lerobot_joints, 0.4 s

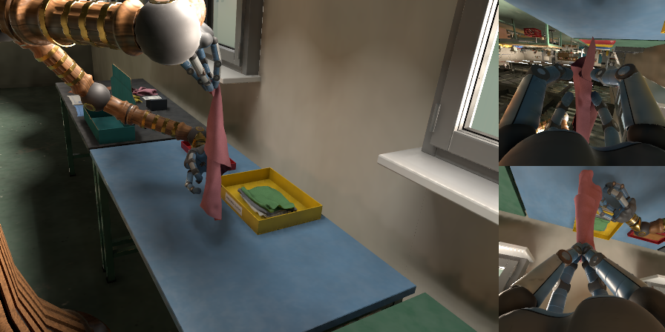R joints 61 89 -77 138 74 -93 15, 585 -226 542, 43 0 -90, 45 87 21, 1, tips 0 -9 183, 9 1 184, -1 11 184, -12 -2 182. L joints 25 38 -75 62 118 -67 -140, 617 -153 181, -26 -93 -24, 68 0 -73, 55, tips 0 36 179, 37 0 179, 0 -38 178, -37 0 179. Torso joints 548. Base. Camera 104 -1315 808, 46 79 -40, 88 -48 6
{"right_j1.pos": 61.2, "right_j2.pos": 89.3, "right_j3.pos": -77.3, "right_j4.pos": 138.2, "right_j5.pos": 74.3, "right_j6.pos": -92.8, "right_j7.pos": 14.9, "right_grip.pos": 0, "right_thumb_x.pos": 0.0, "right_thumb_y.pos": -9.3, "right_thumb_z.pos": 183.1, "right_index_x.pos": 9.5, "right_index_y.pos": 1.0, "right_index_z.pos": 183.5, "right_middle_x.pos": -1.2, "right_middle_y.pos": 10.9, "right_middle_z.pos": 184.1, "right_ring_x.pos": -12.4, "right_ring_y.pos": -2.3, "right_ring_z.pos": 182.2, "left_j1.pos": 24.8, "left_j2.pos": 37.9, "left_j3.pos": -74.8, "left_j4.pos": 61.8, "left_j5.pos": 117.7, "left_j6.pos": -67.4, "left_j7.pos": -140.2, "left_grip.pos": 28, "left_thumb_x.pos": 0.0, "left_thumb_y.pos": 36.1, "left_thumb_z.pos": 178.7, "left_index_x.pos": 36.7, "left_index_y.pos": 0.2, "left_index_z.pos": 178.8, "left_middle_x.pos": 0.3, "left_middle_y.pos": -38.1, "left_middle_z.pos": 178.4, "left_ring_x.pos": -37.2, "left_ring_y.pos": 0.5, "left_ring_z.pos": 178.9, "t1.pos": 548.2, "forward.pos": 0.0, "left.pos": 0.0, "turn_left.pos": 0.0}

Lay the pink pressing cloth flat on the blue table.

{"right_j1.pos": 61.2, "right_j2.pos": 89.3, "right_j3.pos": -77.3, "right_j4.pos": 138.2, "right_j5.pos": 74.2, "right_j6.pos": -92.8, "right_j7.pos": 14.9, "right_grip.pos": 0, "right_thumb_x.pos": 0.0, "right_thumb_y.pos": 6.1, "right_thumb_z.pos": 175.2, "right_index_x.pos": -11.2, "right_index_y.pos": 0.4, "right_index_z.pos": 173.1, "right_middle_x.pos": -0.4, "right_middle_y.pos": -10.7, "right_middle_z.pos": 173.3, "right_ring_x.pos": 6.8, "right_ring_y.pos": 0.1, "right_ring_z.pos": 170.8, "left_j1.pos": 24.7, "left_j2.pos": 37.9, "left_j3.pos": -74.7, "left_j4.pos": 62.0, "left_j5.pos": 117.7, "left_j6.pos": -67.2, "left_j7.pos": -139.9, "left_grip.pos": 21, "left_thumb_x.pos": 0.0, "left_thumb_y.pos": 27.6, "left_thumb_z.pos": 178.7, "left_index_x.pos": 28.7, "left_index_y.pos": 0.2, "left_index_z.pos": 178.9, "left_middle_x.pos": 0.3, "left_middle_y.pos": -31.8, "left_middle_z.pos": 178.5, "left_ring_x.pos": -29.1, "left_ring_y.pos": 0.5, "left_ring_z.pos": 179.0, "t1.pos": 548.2, "forward.pos": 0.0, "left.pos": 0.0, "turn_left.pos": 0.0}
